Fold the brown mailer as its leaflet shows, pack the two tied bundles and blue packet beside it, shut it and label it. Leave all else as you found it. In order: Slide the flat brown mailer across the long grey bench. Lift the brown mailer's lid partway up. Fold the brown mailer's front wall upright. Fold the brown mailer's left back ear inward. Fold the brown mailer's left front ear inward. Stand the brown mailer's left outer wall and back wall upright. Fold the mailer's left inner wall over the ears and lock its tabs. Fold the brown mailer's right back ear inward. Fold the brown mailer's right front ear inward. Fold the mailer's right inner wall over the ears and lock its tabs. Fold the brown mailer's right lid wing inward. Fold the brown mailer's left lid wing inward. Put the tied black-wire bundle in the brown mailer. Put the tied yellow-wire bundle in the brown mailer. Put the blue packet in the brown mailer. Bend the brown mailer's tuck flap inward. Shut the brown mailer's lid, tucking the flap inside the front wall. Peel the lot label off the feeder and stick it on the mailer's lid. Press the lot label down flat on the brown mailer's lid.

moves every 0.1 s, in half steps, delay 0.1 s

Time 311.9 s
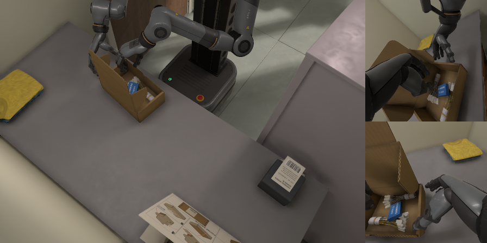C563 R423762448551573454417528451096t517488621i529604624m506607625r482607621e437741570 L450743436491598485598512515022t517470622i525432624m506431624r485430621e556739460

L499476508504468512500
L499474508504468512500t500503501
L499474508504468512500
L497476507504466512500
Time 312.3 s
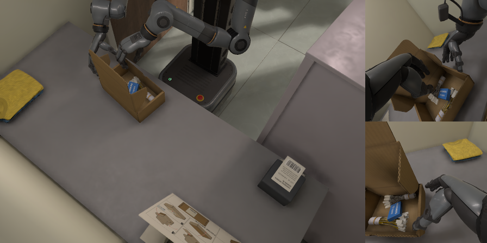C563 R423762448551573454417528451096t517488621i529604624m506607625r482607621e437741570 L450738438485598486590520538029t517476623i526430625m506430624r485430621e554742466

L498476504504466512500e485504511
L498474504504468512500e489498495
L497468502504472512500e485494493
L493460500501476512500e482488481
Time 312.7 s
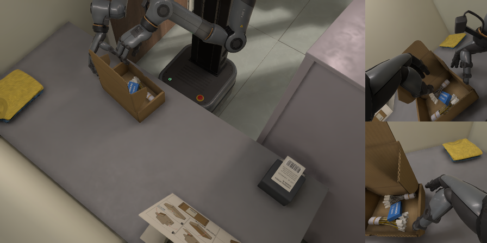C563 R423762449551573454417528451096t517488621i529604624m506607625r482607621e437741570 L449732439480597484576526560030t517476624i526430625m506430624r485430621e551743469

L486440495495486511500e476478463
L481418484491494511500e465472459
L476410478488500511500
L473416470488500511500
